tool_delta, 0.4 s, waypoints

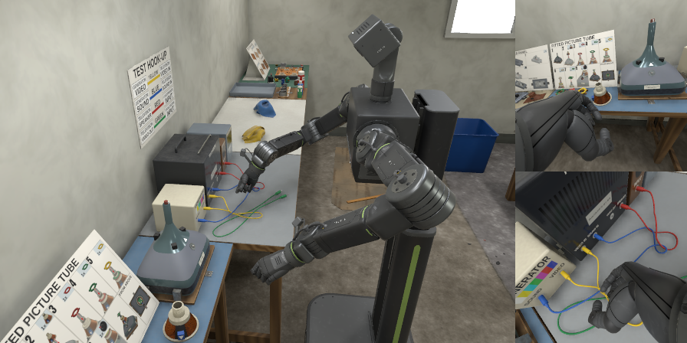R -91 803 1288, -48 62 -62, -21 61 77, 9, tips 15 24 91, 15 54 92, 6 37 62, -8 33 55, -18 32 51. L 12 748 795, -18 88 43, 93 0 37, 8, tips 15 -25 91, 15 -54 92, 5 -36 62, -9 -34 55, -18 -32 50. Base. Camera 911, -1 48 88, 100 1 0

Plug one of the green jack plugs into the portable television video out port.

R436532348490476447501i500500500m500500500r500500500l500500501 L500500500500500500500t500500500i500500500m500500500r500500500l500500500 B500500500
